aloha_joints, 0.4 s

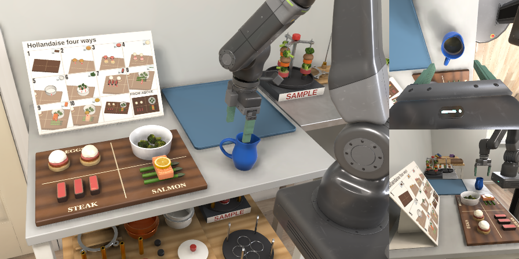R joints -32 27 115 4 36 119, 373 135 142, 0 5 -100, -100 1 0, 96. Torso joints 517. Base. Camera -384 551 696, 78 -30 -55, -34 -94 3
[-0.566, 0.472, 2.007, 0.078, 0.634, 2.085, 0.87, 0.517, 0.000, 0.000, 0.000]

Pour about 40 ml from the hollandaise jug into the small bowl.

[-0.454, 0.473, 2.052, 0.106, 0.586, 2.004, 0.87, 0.517, 0.000, 0.000, 0.000]
